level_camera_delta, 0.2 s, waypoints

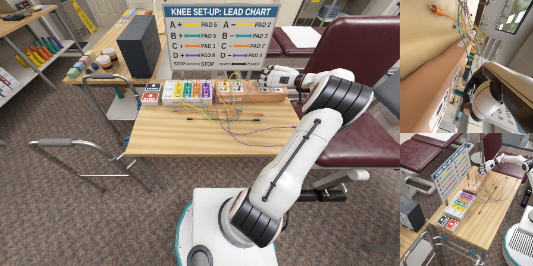R 386 508 773, -12 38 92, -99 -6 -11, 0, tips 24 55 155, 27 75 158, 9 62 98, -14 58 87, -30 57 79. Base. Head 0 54. Camera 625, 0 81 58, 100 0 0

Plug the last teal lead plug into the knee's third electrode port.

R500511499500500500500t502510495i502491494m500500498r500500500l501500499
